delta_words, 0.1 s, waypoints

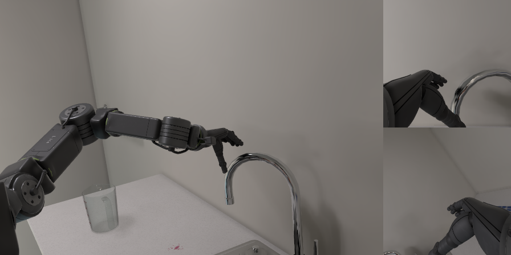R -88 357 516, 50 14 86, 87 -5 -50, 81, tips 13 -10 103, 18 89 104, 3 90 105, -11 90 102, -24 88 86. L 64 385 1136, 44 87 22, -49 44 -75, 81, tips 13 10 103, 18 -89 104, 3 -90 105, -11 -90 102, -24 -88 86. Camera 733, -3 25 97, 99 11 0

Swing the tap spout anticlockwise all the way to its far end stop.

R right 0 tipaway 0 L down 28 near 8 tipaway 0m500500500
